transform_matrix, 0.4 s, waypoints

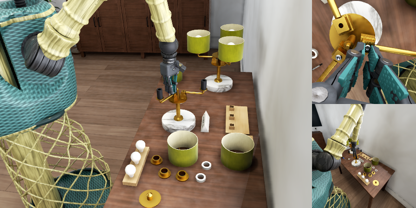R 595 -257 221, -1 0 -100, -97 -23 1, 10. Base. Camera 0 -1370 937, 35 77 -53, 89 -46 -7
matrix: 0.230 -0.973 -0.006 0.595 -0.973 -0.230 0.001 -0.257 -0.002 0.006 -1.000 0.221; gripper: 0.010
base: 0.000 0.000 0.000

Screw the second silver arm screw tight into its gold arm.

matrix: 0.065 -0.998 -0.006 0.598 -0.998 -0.065 -0.005 -0.258 0.005 0.006 -1.000 0.221; gripper: 0.000
